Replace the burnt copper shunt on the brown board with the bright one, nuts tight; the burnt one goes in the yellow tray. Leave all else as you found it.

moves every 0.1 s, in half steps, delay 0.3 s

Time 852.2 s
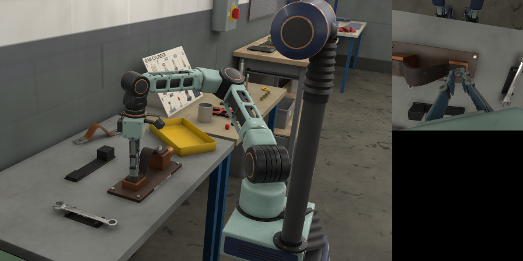C522 R462662556500600500499500400017e534601604

R500500500499508498500
R500500500499548498500e504484494
R499500498500590500500
R501500497500608500500e516454481
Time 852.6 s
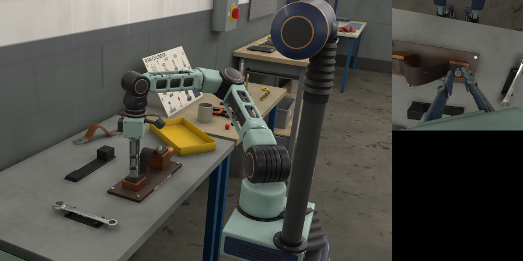C522 R462662556500600500499500400025e534601604

R500500500502610499500
R498500501500610500500e516452476
R500498500500612500500
R502498499500612500500e514452471
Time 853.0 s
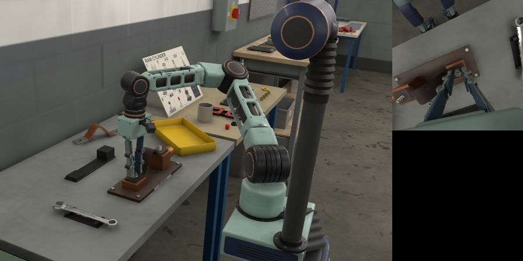C522 R462662556501600500438500421025e536595602

R500498500502612499500
R500500500500610500500
R500500500501612502500e513450458
R500500500500612500500
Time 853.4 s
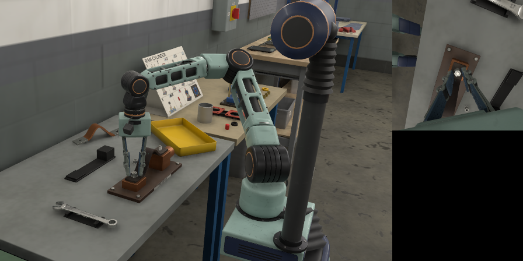C522 R462662556501600500400501504025e540581593

R500500500500610500500
R500498500500610500500e505454447
R502498499500612500500
R500500500500612500500e501462444
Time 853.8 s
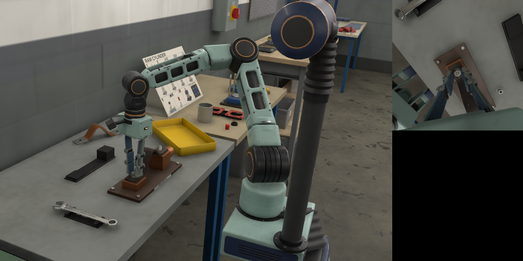C522 R462662556500600500428500569025e542573586

R500500500502610499500
R500500500500610500500e496468446
R499500498500610500500
R500500500500612500500
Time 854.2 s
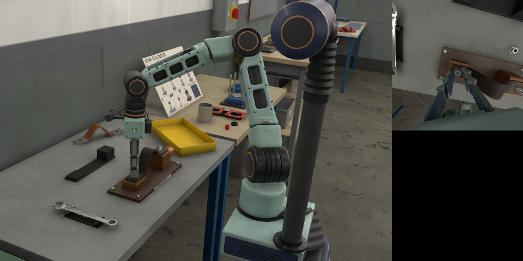C522 R462662556500600500514500599025e542561570

R500498500500604500500e496484457
R500498500500564500500
R499500503500522500500
hold
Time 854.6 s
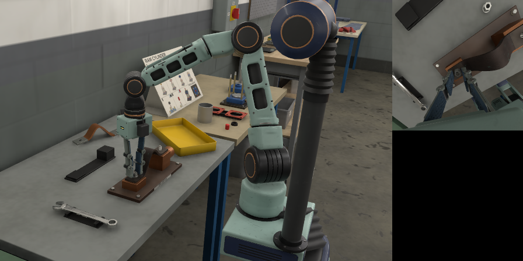C522 R462662556500600500582500557025e541556560

R500500500500500500484
hold
hold
hold
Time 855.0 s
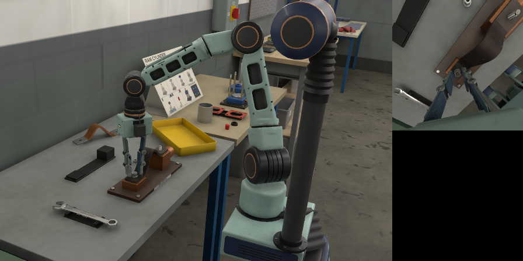C522 R462662557500600500587500549025e541556559

hold
hold
hold
hold
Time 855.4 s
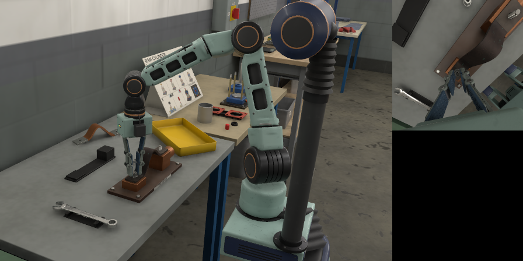C522 R462662556500600500587500549016e541555559

R500500500500454500500
R500500500500406500500e505516539
R502500499500388500500
R502500499498388501500e505528556
R502500499498388501500
R500500500498388501500e501538562
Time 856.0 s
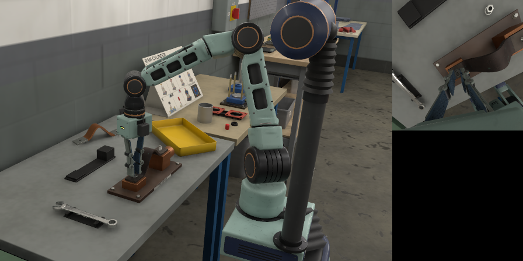C522 R462662556500600500558500582016e542557562

R500500500499390498500
R501500502499388498500e497546562
R501500502498388501500
R501500502498388501500e495552558
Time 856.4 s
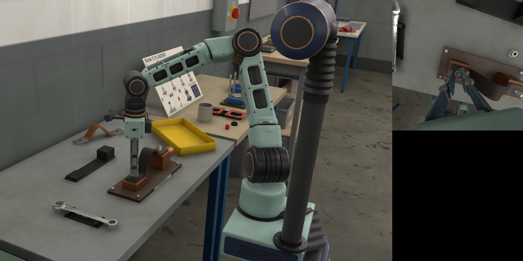C522 R462662556500600500478500598016e543563574

R501500502500388500500
R501500502500388500500
R501500502500390500500e487554544
R501500502500388500500
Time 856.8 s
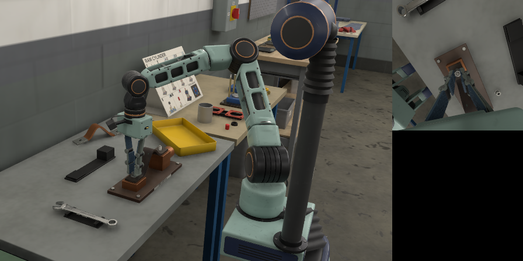C522 R462662556500600500408500539016e541576589

R499500503498390501500
R499500503500390500500e485554532
R499500503500388500500
R499500503500388500500
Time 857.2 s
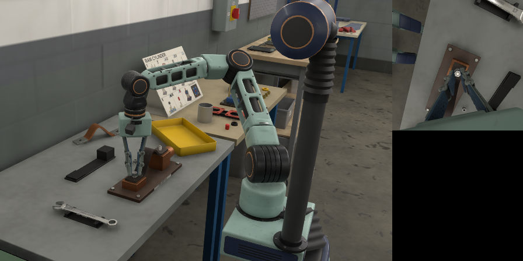C522 R462662556500600500409500459016e539587598

R499500503500388500500e483550522
R499500503500396500500
R499500503500434500500
R499500503500476500514
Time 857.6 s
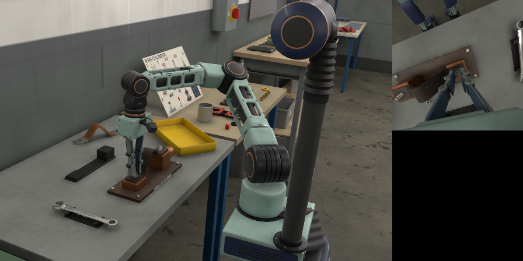C522 R462662556500600500460500408016e536595602

R499500503500498500509
hold
hold
R499500498500508500500
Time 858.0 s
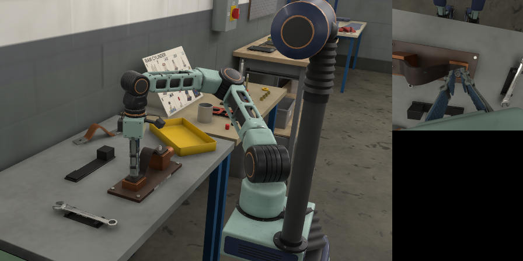C522 R462662556500600501499501400019e534602604

R499502498500546500500e506484493
R501500497500588500500
R502500499500608500500e517456483
R500498500500612500500
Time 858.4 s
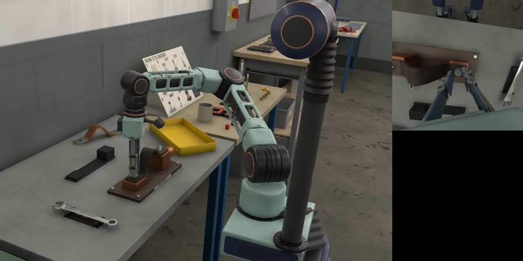C522 R462662556500600500485500401025e534600604

R500500500500612500500
R500500500500612500500e515452473
R500500500500610500500
R500500500500610500500
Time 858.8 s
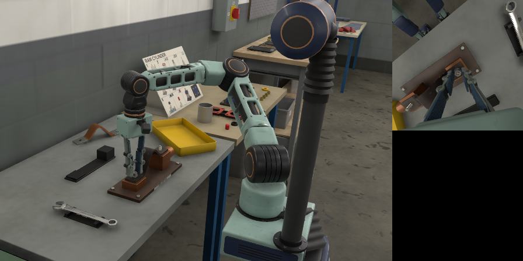C522 R462662556500600500423500436025e537592600

R500498500500612500500e513450463
R500498500500612500500
R500500500500612500500e508452456
R500500500500610500500
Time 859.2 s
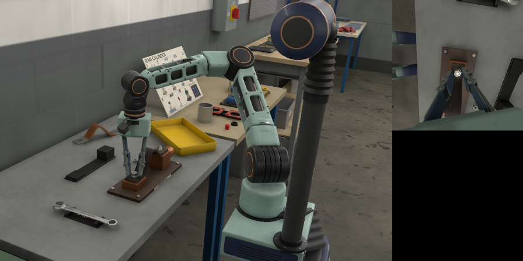C522 R462662556500600500401500513025e540581593

R500500500500612500500
R500500500500612500500e504456445
R499500498502612499500
R500500500500612500500e499464444
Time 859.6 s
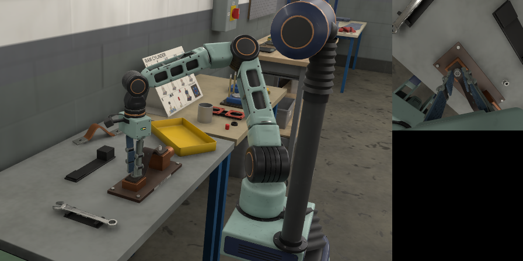C522 R462662557500600500444500583025e542570583

R500498500500610500500
R503500501500610500500e499474449
R499500498502610499500
R500500500500604500500
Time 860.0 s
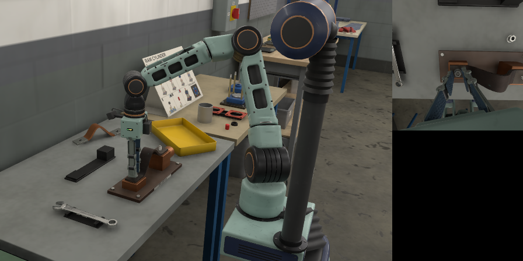C522 R462662556500600500535500594025e542559568

R498498501500564500500
R501498502500522500500
R500500500
R502500499500500500484
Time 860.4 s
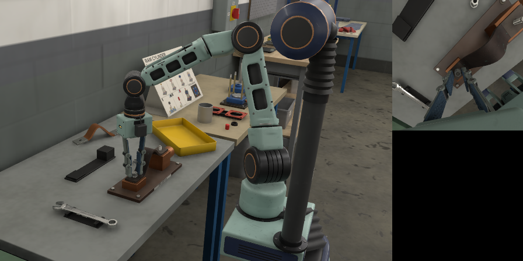C522 R462662556500600500585500552025e541556559

hold
hold
hold
hold
